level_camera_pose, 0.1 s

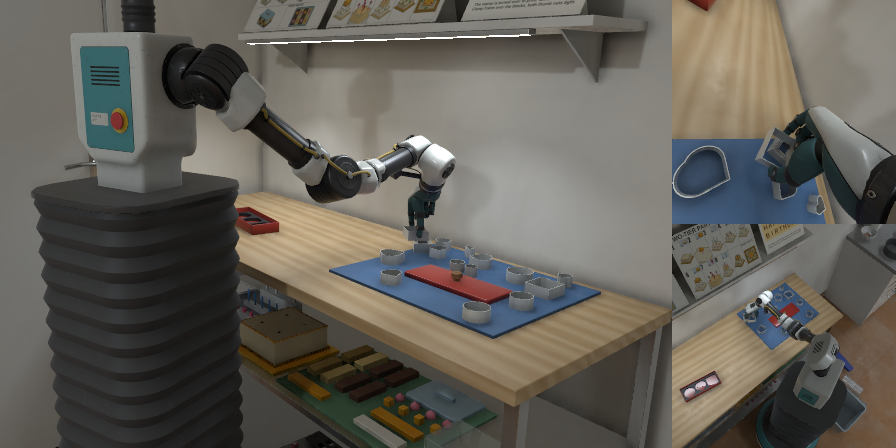R 220 423 1626, -2 100 0, -14 0 99, 34, tips 15 13 125, 15 79 125, 6 44 66, -10 42 59, -22 41 54. Base. Camera 500, 0 25 97, 100 -1 0
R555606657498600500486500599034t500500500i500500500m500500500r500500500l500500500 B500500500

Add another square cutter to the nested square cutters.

R561608665500600500502500600019t500506500i500495500r500499501
